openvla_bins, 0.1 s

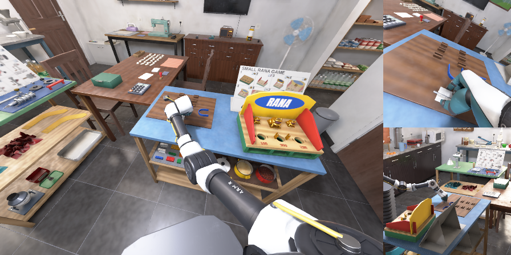R -70 -68 828, -27 61 74, 32 -67 67, 3, tips 15 32 124, 16 57 126, 6 43 73, -10 40 65, -21 39 58. Base. Head -17 41. Camera 1375, 3 -69 -72

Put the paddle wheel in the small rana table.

128 126 126 128 128 128 0 128 128 128 128 128 128 128 128 127 128 128 127 129 128 127 128 128 128 128 128
